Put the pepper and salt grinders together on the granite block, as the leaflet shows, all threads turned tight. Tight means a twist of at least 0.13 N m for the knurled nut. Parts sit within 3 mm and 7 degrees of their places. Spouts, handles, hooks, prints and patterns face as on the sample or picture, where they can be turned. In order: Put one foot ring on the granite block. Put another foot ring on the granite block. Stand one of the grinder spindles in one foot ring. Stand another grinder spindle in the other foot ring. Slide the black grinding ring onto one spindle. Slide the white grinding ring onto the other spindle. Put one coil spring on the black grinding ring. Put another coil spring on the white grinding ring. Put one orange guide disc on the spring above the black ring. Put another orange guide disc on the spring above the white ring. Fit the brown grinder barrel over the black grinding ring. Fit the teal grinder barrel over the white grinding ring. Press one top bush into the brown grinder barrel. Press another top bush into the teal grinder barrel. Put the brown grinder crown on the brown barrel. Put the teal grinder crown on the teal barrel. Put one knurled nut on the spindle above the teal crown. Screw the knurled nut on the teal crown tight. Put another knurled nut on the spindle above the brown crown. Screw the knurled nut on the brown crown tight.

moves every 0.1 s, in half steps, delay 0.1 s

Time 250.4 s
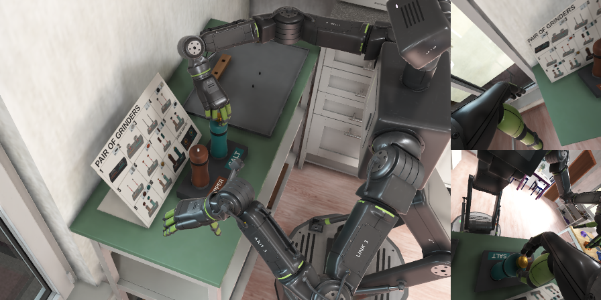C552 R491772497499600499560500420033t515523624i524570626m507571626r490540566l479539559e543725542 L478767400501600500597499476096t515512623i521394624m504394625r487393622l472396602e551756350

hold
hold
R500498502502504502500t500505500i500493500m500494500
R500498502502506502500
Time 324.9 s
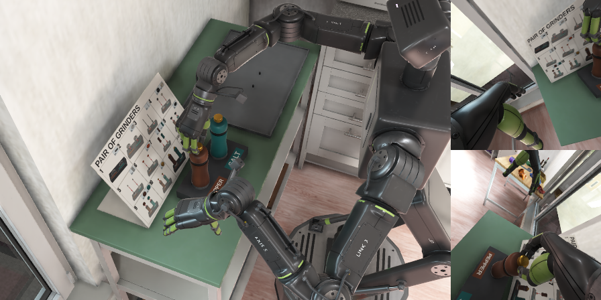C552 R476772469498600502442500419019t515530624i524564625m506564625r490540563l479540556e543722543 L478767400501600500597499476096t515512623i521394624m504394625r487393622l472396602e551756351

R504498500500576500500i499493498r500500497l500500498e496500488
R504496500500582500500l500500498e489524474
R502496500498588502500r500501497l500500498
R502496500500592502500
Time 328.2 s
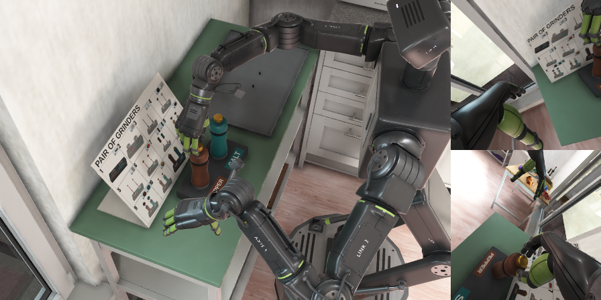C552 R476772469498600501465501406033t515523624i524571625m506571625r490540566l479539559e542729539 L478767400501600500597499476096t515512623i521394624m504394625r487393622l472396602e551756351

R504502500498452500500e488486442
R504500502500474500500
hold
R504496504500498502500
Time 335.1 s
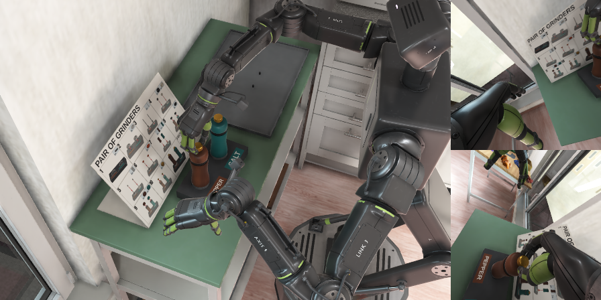C552 R476772469498600502426500432019t515530624i524564625m507564625r491540561l479539555e543719544 L478767400501600500597499476096t515512623i521394624m504394625r487393622l472396602e550756350

R502496500498582502500e491522480
R502496502498588502500t501510497i499495498m499495498r500501497l500501498
R502496500500592502500l500501498
R502496498500596502500t501509498i499496499
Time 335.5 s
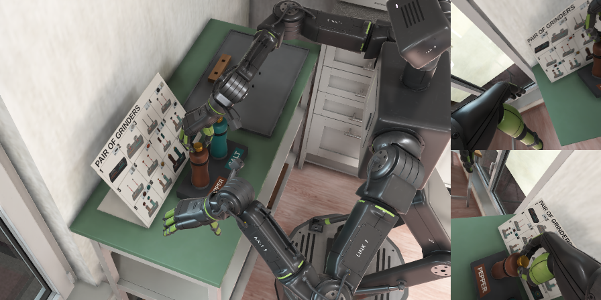C552 R477772469499600501401499489019t514529624i524564625m506564625r490541558l479540552e542718540 L478767400501600500597499476096t515512623i521394624m504394625r487393622l472396602e551756350

R502496498500596502500t502511497i499495499r500501499l500501499e483514413
R502496500500592500500t502512497m500494498
R504496502500588500500i499494498r499501499
R504496502500572500500t502513497i499493498m500493498r499501499
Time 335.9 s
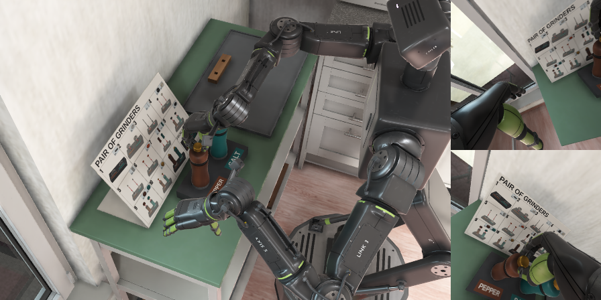C552 R477772468499600501417499556019t514530624i524564625m506564625r490542556l478541551e539720523 L478767400501600500597499476096t515512623i521394624m504394625r487393622l472396602e551756350

R504496502500552500500t502512497
R504496502500530500500
Rt502510498i499495499m500494498r500501500
R504496502500502500500t502509498m500495498
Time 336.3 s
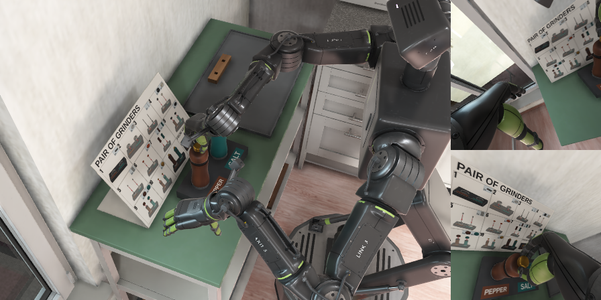C552 R477772468500600501440499580019t514529624i524563625m506564626r490543556l478541551e539722510 L478767400501600500597499476096t515512623i521394624m504394625r487393622l472396602e551756350

Rt502508498i500496499
Rt502507499i500497499m500496499
R502498502500498500500t501503499i500499499m500498499
R502498502500494500500t499500500i499500500m500501500
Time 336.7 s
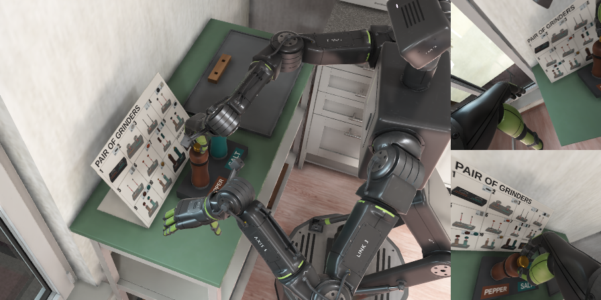C552 R477772468500600501440499580020t514529625i524564625m506564626r490543556l478541551e539722510 L478767400501600500597499476096t515512623i521394624m504394625r487393622l472396602e551756350

R504496502500478500500t500498500i499502500m500503500
R504494502500458500500t500496500i500504500m500504500
R502494504500436500500t500494500i500507500m500506500r500499502l500499502e500488564
R502496504500416498500t500496500i500505500r500498506l501497503
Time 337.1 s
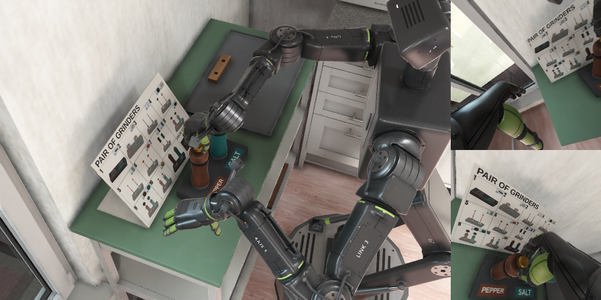C552 R477772468500600501423499564027t514525625i524567625m506568626r490543556l478541551e538721515 L478767400501600500597499476096t515512623i521394624m504394625r487393622l472396602e551756350

R504496504500406498500t501498500i500502500m500502500r500499504l501498505
R502496504498404500500t501500500r500497504e513506584
R502498504498404500500r500498504l500500502
R502500502500406498500l500500502
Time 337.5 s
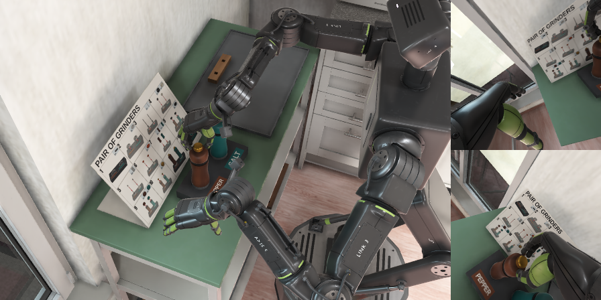C552 R477771469499600502400499499033t515523625i524571625m506571626r490540562l479539556e540720534 L478767400501600500597499476096t515512623i521394624m504394625r487393622l472396602e551756350

R502500502500410498500e514512542 Le498500500
R502498502498416500500r500501502l501500502e507508526
R502496502498420500500
R500498502498420498500l500500502
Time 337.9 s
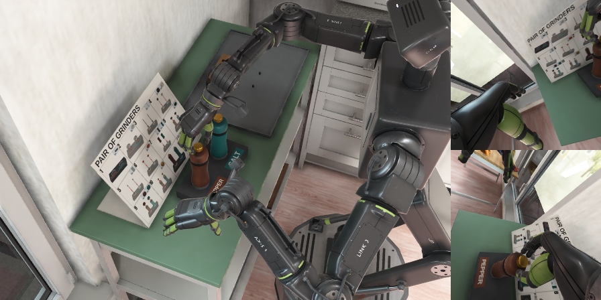C552 R477771469498600502422500437033t515523625i524571625m506571626r490540565l479539558e543723544 L478767400501600500597499476096t515512623i521394624m504394625r487393622l472396602e551756350

R502500502500420498500l500500501
R502500502500418500500
R502500500500416500500
R504502500498430500500
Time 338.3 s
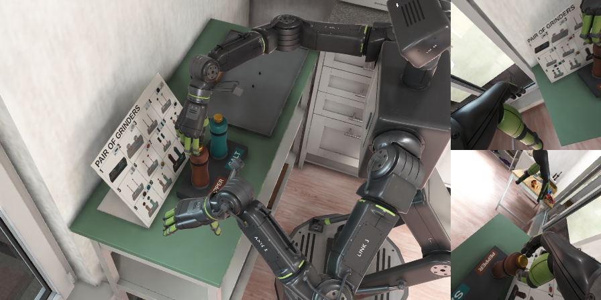C552 R476772469499600501472501404033t515523625i524571625m506571626r490540566l479539560e542729539 L478767400501600500597499476096t515512623i521394624m504394625r487393622l472396602e551755350

R506502500498450500500e488488442
R504500504500474502500
hold
hold
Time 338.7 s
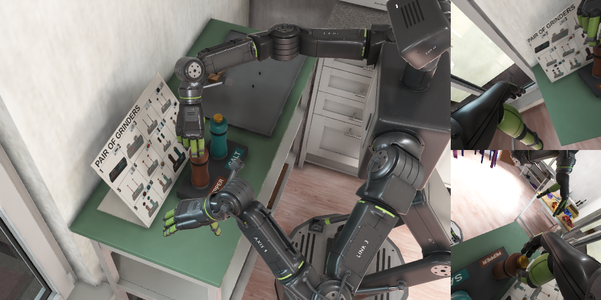C552 R477773469498600500503500400033t515523625i524571625m506571626r490540566l479539560e539728528 L478767400501600500597499476096t515512623i521394624m504394625r487393622l472396602e551756350

hold
R502498500500502500500t500505500i500495500m500494500
R502498500502504500500
R502498500502506500500t500505500i500495500m500494500
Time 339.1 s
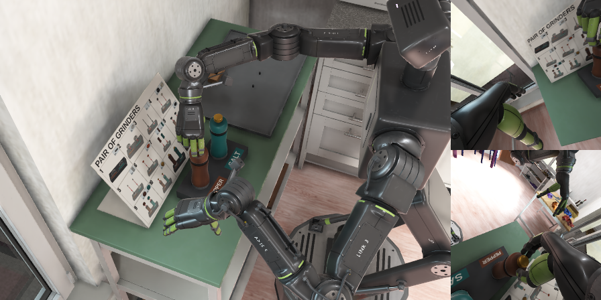C552 R476773469499600500502500400028t515525625i524568626m506568626r490540566l479539560e539728528 L478767400501600500597499476096t515512623i521394624m504394625r487393622l472396602e551756350

R504498502500510500500t500502500i500499500m500498499
R504498504500528502500t500506498i500497499m500496498r500500499l500500499
R502498504500548502500t501512497i499494499m500494498r500500497l501500497e512494554
R504496502498564500500t502514496i499493498m500493497
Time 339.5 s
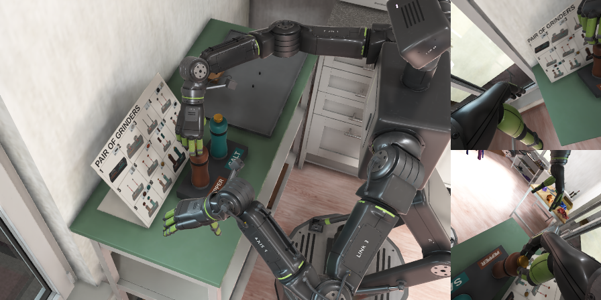C552 R476773469498600502486501401021t515529624i524565625m506564625r490540565l478539559e540729532 L478767400501600500597499476096t515512623i521394624m504394625r487393622l472396602e551756350

R504496502498576500500r500500497l501501497
R504496502500578502500i499493498m500493498r500500497
R504496500500576502500r500500497l500500498e507450516
R504496500498574500500r500500497l500500498e502464502
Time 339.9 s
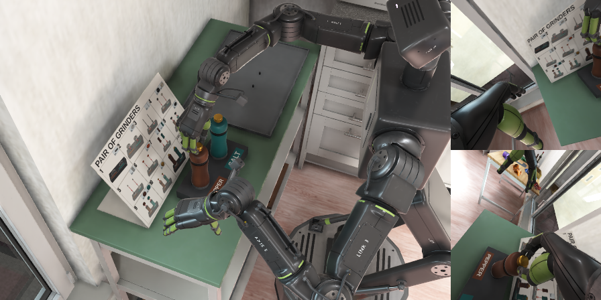C552 R476773469498600502436500423019t515530624i524564625m506563625r490540561l479540555e543723543 L478767400501600500597499476096t515512623i521394624m504394625r487393622l472396602e551756350

R504496500498578500500l500500498e496498488
R502496500500586500500t501512497r500501497l500501498e491506472
R502496500500590502500t501511497i499494498m499494497l500501498
R502496498500594502500
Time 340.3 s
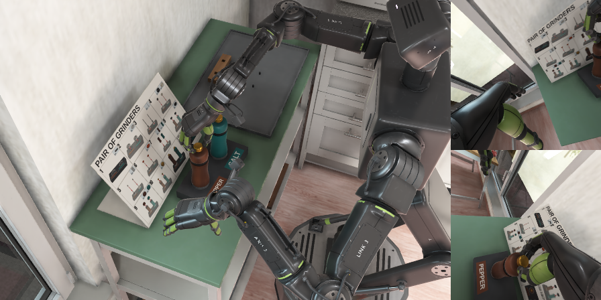C552 R477773469499600502404500473019t515529624i524564625m506563625r490541558l479540553e543719541 L478767400501600500597499476096t515512623i521394624m504394625r487393622l472396602e551756350

R502496498500596502500t501510498i499495499m500495498r500501499l500501499
R502494500500596502500t501511497e485514417
R502494500500594500500i499494499r499501499
R504498500500588500500t501510497i499495498r499501499
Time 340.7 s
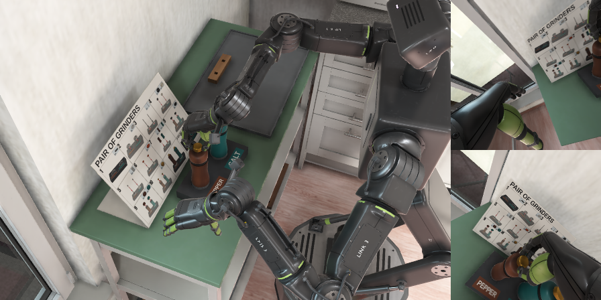C552 R476772468499600501410499543019t515529624i524564625m506563625r490542557l478541551e539719527 L478767400501600500597499476096t515512623i521394624m504394625r487393622l472396602e551756350

R506498500500570500500t501509498m500495498
R506498502500550500500t501508498m500496498r500501499
R504496504500528500500t501509498i499495499m500495498
R504496502t502512497
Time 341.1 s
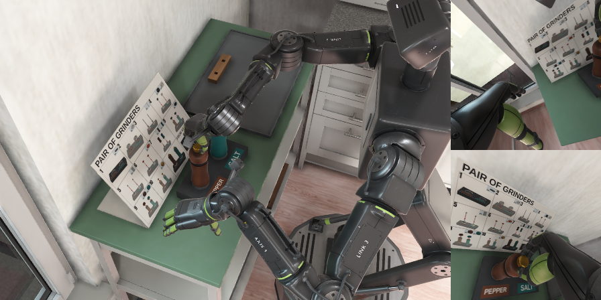C552 R477773468500600501439499579020t515529624i524564625m507563625r490543556l478542551e539722511 L478767400501600500597499476096t515512623i521394624m504394625r487393622l472396602e551756350

Ri499494499m499494498
hold
Rt501509497i499495498m500495498
R502498502500498500500t500504499i500498499m500498499
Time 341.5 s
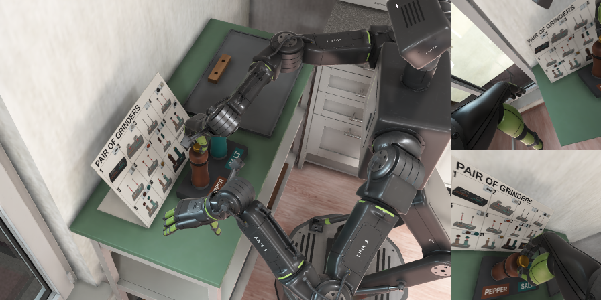C552 R477773468500600501440499580019t515530624i524564626m506563625r490543556l478541551e539722510 L478767400501600500597499476096t515512623i521394624m504394625r487393622l472396602e551756350

R502498504500494500500t500499500i500501500m501501500
R504496504500478500500t500497500i500503500m500503500
R504494504500456500500t500496500i500505500m500505500
R502492504500432500500t500495500i500505500m500507500r500499504l500499502
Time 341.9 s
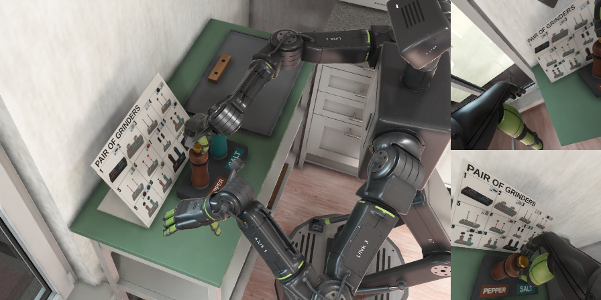C552 R477772468500600501430499572024t515527624i524567625m506566625r490543556l478541551e538722513 L478767400501600500597499476096t515512623i521394624m504394625r487393622l472396602e551756350

R502494504500414498500i500503500m500505500l501498505e505490582
R502496504500406498500t500498500m500502500r500497504l500499504
R504498502500406498500r500499505
R504500500498406498500r500499505l500500502e517510569 Le500502500
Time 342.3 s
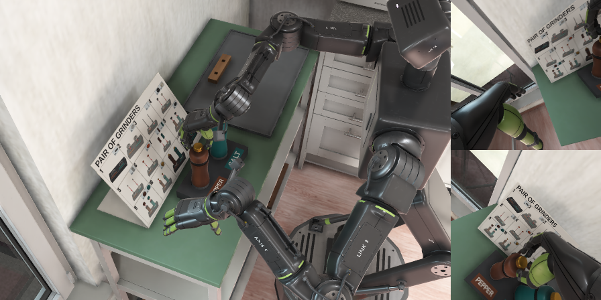C552 R477771469499600502401499515033t515523624i524571625m506571625r490540561l478540555e540721530 L478767400501600500597499476096t515512623i521394624m504394625r487393622l472396602e551756350

R502500502498404498500r500501503
R502498504498410500500r500500502l501500502e512514544
R502498502498416500500e507510524
R502498502498420500500r500500501l500500502
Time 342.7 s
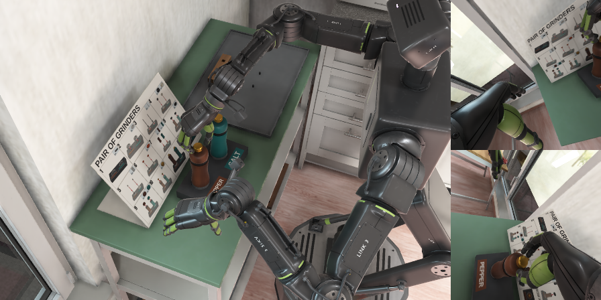C552 R477772469499600502414500448033t515523624i524571625m506571625r490540565l478540558e543723543 L478767400501600500597499476096t515512623i521394624m504394625r487393622l472396602e551756350

R500500502500420500500r500500501
R500498502500420500500
R502500502500416498500l501499501e486522448
R504502502500418498500
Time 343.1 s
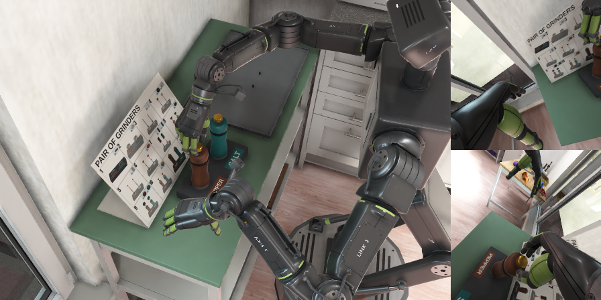C552 R476772469499600501459501409033t515523624i524571625m506571625r490540566l478540559e543728541 L478767400501600500597499476096t515512623i521394624m504394625r487393622l472396602e551756350

R504500500498434500500
R506502500500454502500e488492446
R504498502500474502500
hold
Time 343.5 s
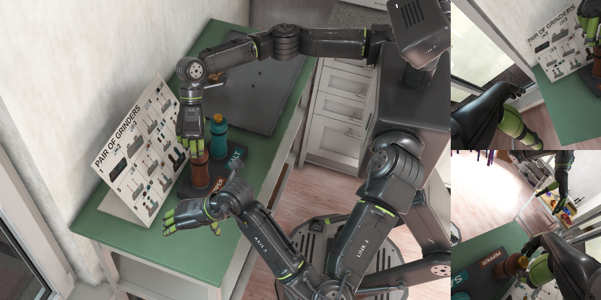C552 R477773469498600501502501400033t515523624i524571625m506571625r490540566l479539560e540729529 L478767400501600500597499476096t515512623i521394624m504394625r487393622l472396602e551756350

hold
hold
R502500502500504500500t500504500i500495500m500495500
R504500502500506500500e498494502
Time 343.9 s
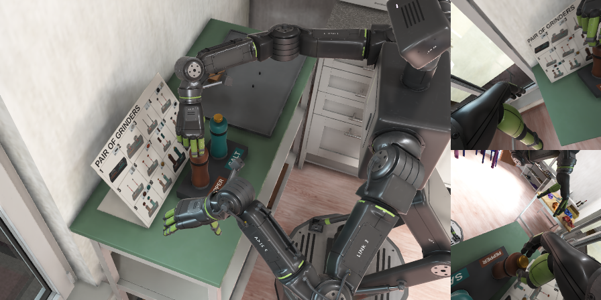C552 R476773469498600500503500400033t515523624i524571625m506571625r490540566l479539560e539729528 L478767400501600500597499476096t515512623i521394624m504394625r487393622l472396602e551756350

R504500502502506500500t500504500i500495500m500494500e500492506 Le498504504
R504496502500510502500t500504500i500496500m500496500
R504500502500528500500
R502498504500548500500i500499499m500498499l500500499
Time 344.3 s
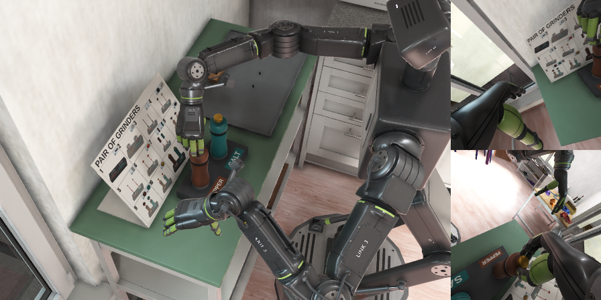C552 R476773469498600501495501400022t515527624i524565626m506565626r490540566l479539560e540728530 L478767400501600500597499476096t515512623i521394624m504394625r487393622l472396602e551756351

R502498504500564502500t501508498i499497499m500496498r500500497l500500498
R504498502500574502500t502513496i499495498m500493497l501500497e512468552
R504496500500578502500r500500497
R504496500498576500500t502512496i499493498m499492497r500500497l501500497
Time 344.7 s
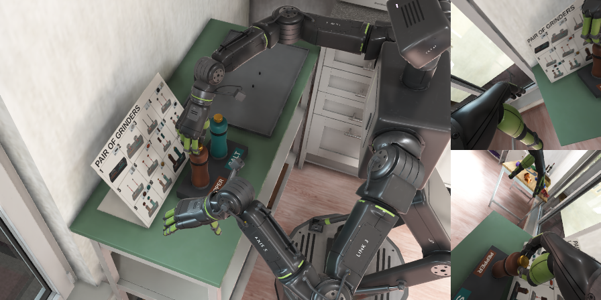C552 R476773469498600502448501415020t515529624i524564625m507564625r490540564l479539557e542724541 L478767400501600500597499476096t515512623i521394624m504394625r487393622l472396602e551756350

R504496500498574500500t502512497r500500497e502466500
R504496500500578500500r500500497l500500498e498498490
R502496500500582502500r500500497l500500498e491516476
R500496500498588502500
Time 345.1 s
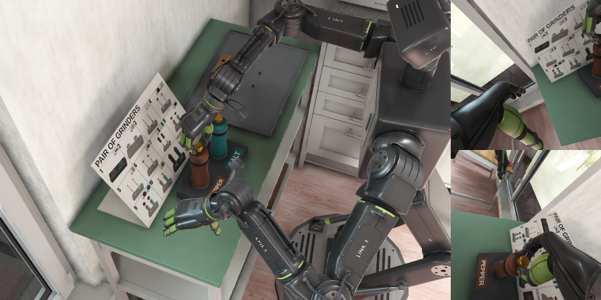C552 R477773469499600502410500457019t514529624i524563625m506563625r490540560l479539554e543718543 L478767400501600500597499476096t515512623i521394624m504394625r487393622l472396602e551756350

R502496500498592502500r500501497l500501498
R502496500500594502500
R502494498500596502500e483516413
R502494498500594502500r499501499l500501499
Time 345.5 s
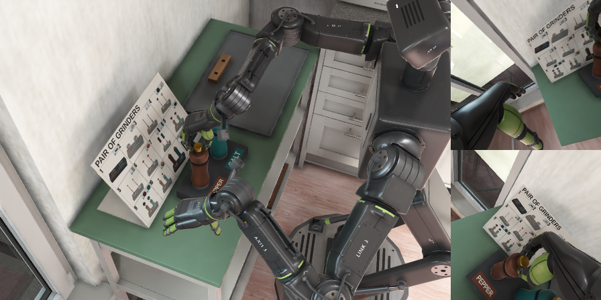C552 R476773469499600501403499524019t514529624i524563625m506563625r490541557l479540552e540718532 L478767400501600500597499476096t515512623i521394624m504394625r487393622l472396602e551756350

R504498502500588500500
R504498502500572500500
R506496502500552500500r500502499l500501499
R504496502500530500500
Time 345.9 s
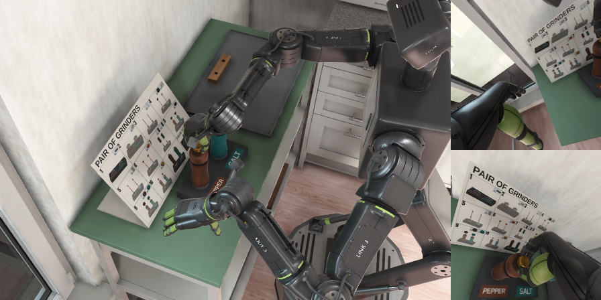C552 R477773468499600501433499575019t514529624i524563625m506563625r490541557l478541551e538722514 L478767400501600500597499476096t515512623i521394624m504394625r487393622l472396602e551756351

hold
hold
R504498502500498500500t502512497i499494499m500494498
R504498502500492500500t501505499i500497499m500497499
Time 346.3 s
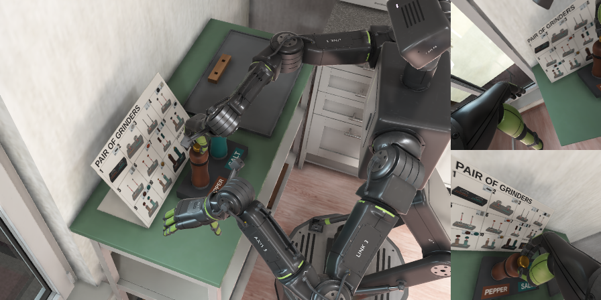C552 R477773468500600501440499580019t514529624i524563625m506563625r490543556l478542551e539723510 L478767400501600500597499476096t515512623i521394624m504394625r487393622l472396602e551756351

R504496502502472500500t500499500i500501500m500501500
R502494504500450500500t500497500i500503500m500502500
R502492506500428498500t500496500i500504500m500504500e501488572
R502492504500412498500i500504500m500504500e507486586
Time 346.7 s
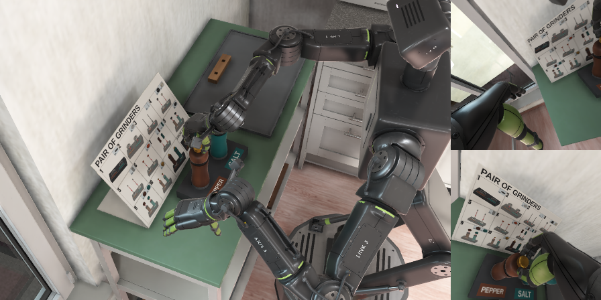C552 R477773468500600501420499561024t515526624i524566625m506565625r490543556l478542551e538722517 L478767400501600500597499476096t515512623i521394624m504394625r487393622l472396602e551756351

R504496502500406500500m500504500r500499502l500499501e511498586
R504500502498406498500t500498500i500502500m500503500r500497503l501498505
R502500502498404498500r500498506l500499504e517510567 Le500500498
R502498502498406498500t501499500i500501500r500499504l501498504
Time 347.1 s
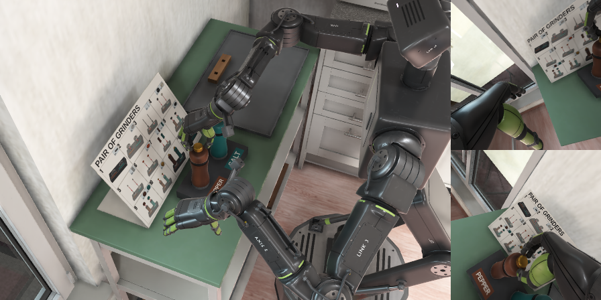C552 R477772469499600502400500494031t514524624i524570625m506570625r490541558l478540554e541721535 L478767400501600500597499476096t515512623i521394624m504394625r487393622l472396602e551756351

R502498502500412500500l501499504e511512538
R502498502498418500500r500500502l501499504 Le498504504
R502498502498420498500r500500502l500500503
R500500504500420498500r500500502
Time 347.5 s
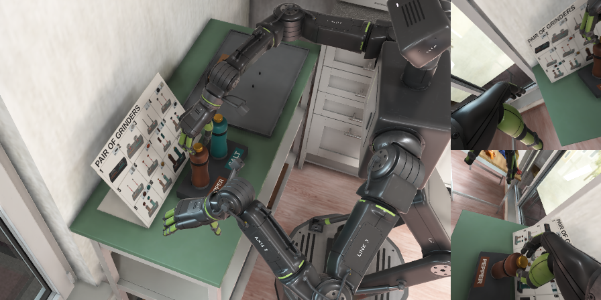C552 R477772469499600502425500434032t515523624i524570625m506570625r490540563l479539558e543723544 L478767400501600500597499476096t515512623i521394624m504394625r487393622l472396602e551756350

R500498502500418500500r500500502
R502502500500416500500r500500502e486516448
R504502500498420500500
R504498500498436500500r500500501
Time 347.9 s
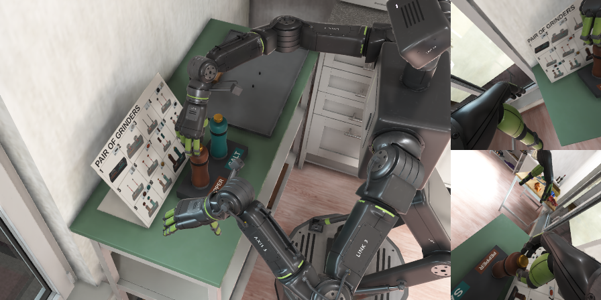C552 R476773469499600501476501403032t515523624i524570625m506570625r490540565l478539560e541729538 L478767400501600500597499476096t515512623i521394624m504394625r487393622l472396602e551756351

R506500500500458500500e490488446
R504500502500480500500
hold
hold
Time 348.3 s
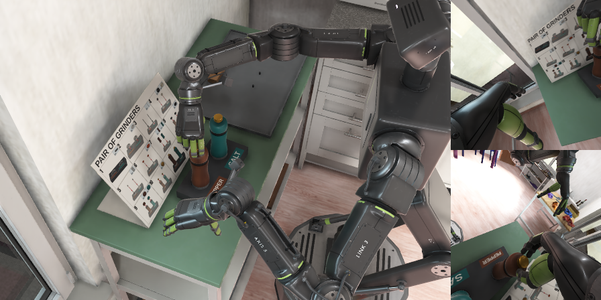C552 R476773469499600500503500400032t515523624i524570625m506570625r490540566l478539560e539728528 L478767400501600500597499476096t515512623i521394624m504394625r487393622l472396602e551756351

hold
R504498502502502502500t500504500i500496500m501495500
R504498502502504502500
R504498502500506502500i500496500m500495500
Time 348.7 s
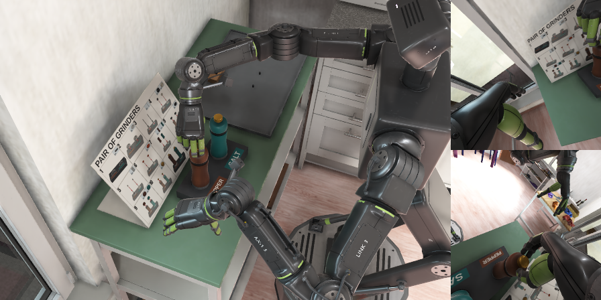C552 R477773469498600501502501400028t515525624i524568625m506568625r490540566l478539560e539728528 L478767400501600500597499476096t515512623i521394624m504394625r487393622l472396602e551756351

R504498502500510500500t500503500i500496500m500497500
R502498504500528500500t500503500
R502498504500548502500t500499500i499500500
R504498504500564502500t500504499i499499499m500497498r500500499l501500499
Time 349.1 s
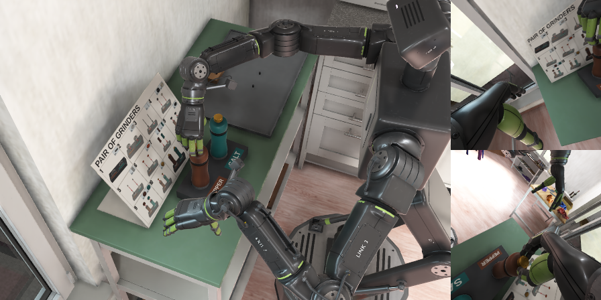C552 R476773469498600502486501401022t515527624i524564625m507565626r490540566l478539560e540728532 L478767400501600500597499476096t515512623i521394624m504394625r487393622l472396602e551756351

R504498502498574502500t501510498i499496499m499494498r500500497l501500497
R504496500498576502500t502514497i499494499m499493498e509458532
R504496500498576500500t502512497r500500497l501500497
R504498500498576500500t501513497i499493498m500492497r500500497l501501497e500474500
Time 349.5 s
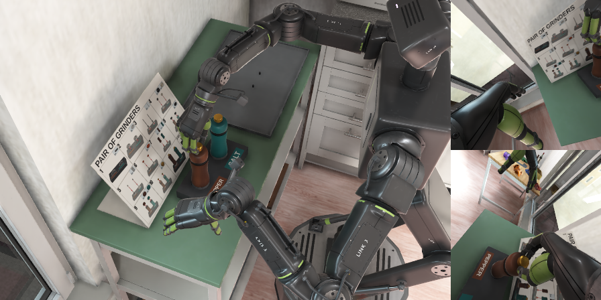C552 R476773469497600502437500422020t515529624i523564625m506564625r490540563l479539557e543723543 L478767400501600500597499476096t515512623i521394624m504394625r487393622l472396602e551756351

R504498500498578500500i499492498e493504486
R502496500500582502500t501512497i499493498r500500497l500500498e491508474
R502496500500588502500l500500498
R502496498498592502500t501510497i500495499m500494498r500501497l500500498
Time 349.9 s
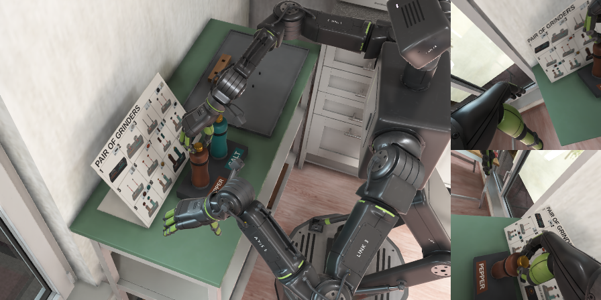C552 R477773469498600502404499472019t515529624i523563625m506563625r490540559l479540554e543720542 L478767400501600500597499476096t515512623i521394624m504394625r487393622l472396602e551756351

R502496498498592502500t501509498l500501498
R502496500500592502500i499496499e485514421
R502496500500590500500t500508498i499496499m500495498r499501499l500501499
R502496500500582500500t500507498i499497499
